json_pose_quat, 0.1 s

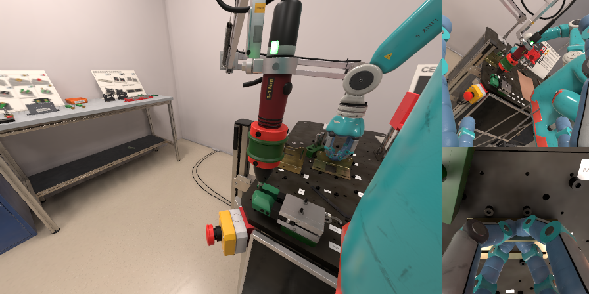R 160 -587 881, -4 1 -100, -83 56 4, 0, tips 0 -6 122, 6 0 123, 0 7 123, -6 0 122. L 383 177 1176, 0 -100 1, 0 1 100, 126, tips 0 73 123, 73 0 123, 0 -73 123, -73 0 123. Base. Head -46 28. Camera 140 -66 1116, 62 -64 -46, -72 -70 0
{"right": {"position": [0.160, -0.587, 0.881], "rotation": [0.015, 0.468, -0.883, -0.015], "gripper": 0.000, "thumb": [0.000, -0.006, 0.122], "index": [0.006, 0.000, 0.123], "middle": [0.000, 0.007, 0.123], "ring": [-0.006, 0.000, 0.122]}, "left": {"position": [0.383, 0.177, 1.176], "rotation": [0.710, 0.704, -0.001, -0.001], "gripper": 0.126, "thumb": [0.000, 0.073, 0.123], "index": [0.073, 0.000, 0.123], "middle": [0.000, -0.073, 0.123], "ring": [-0.073, 0.000, 0.123]}, "base": [0.000, 0.000, 0.000], "head": [-0.799, 0.480]}

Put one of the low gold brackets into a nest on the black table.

{"right": {"position": [0.159, -0.588, 0.878], "thumb": [0.000, -0.002, 0.120], "index": [0.000, 0.000, 0.119], "middle": [0.000, 0.000, 0.119], "ring": [0.000, 0.000, 0.118]}}
